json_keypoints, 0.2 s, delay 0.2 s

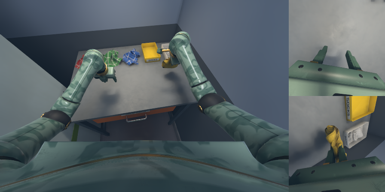R 641 -181 956, 52 -12 -85, 85 16 50, 11. L 521 222 895, 25 1 -97, 4 -100 0, 60. Base. Head 0 60. Camera 123 0 1384, 50 0 -87, 0 -100 0
{"right": {"points": [578.6, -166.1, 1057.5, 628.0, -183.1, 948.3, 654.2, -178.2, 963.8]}, "left": {"points": [491.2, 220.6, 1011.0, 523.0, 182.1, 894.8, 520.0, 261.7, 894.9]}, "base": [0.0, 0.0, 0.000], "head": [-0.001, 1.049]}

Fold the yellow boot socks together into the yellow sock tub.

{"right": {"points": [579.2, -166.0, 1057.2, 630.4, -182.6, 949.1, 652.8, -178.5, 962.3]}, "left": {"points": [491.7, 220.7, 1010.7, 523.3, 182.1, 894.6, 520.4, 261.7, 894.7]}, "base": [10.3, 1.0, 0.012]}
